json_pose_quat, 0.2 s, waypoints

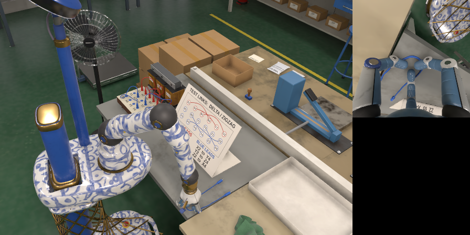R 350 -219 -3, 10 8 -99, -32 95 5, 16, tips 0 -17 129, 12 9 129, -14 8 132. Base. Camera -19 -1106 1359, 24 72 -65, 95 -30 1
{"arm": {"position": [0.350, -0.219, -0.003], "rotation": [0.055, -0.159, 0.985, 0.034], "gripper": 0.016, "thumb": [0.000, -0.017, 0.129], "index": [0.012, 0.009, 0.129], "middle": [-0.014, 0.008, 0.132]}, "base": [0.000, 0.000, 0.000]}

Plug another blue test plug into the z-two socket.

{"arm": {"rotation": [0.055, -0.158, 0.985, 0.037], "gripper": 0.020, "thumb": [0.000, -0.019, 0.132], "index": [0.016, 0.009, 0.132], "middle": [-0.014, 0.009, 0.132]}}
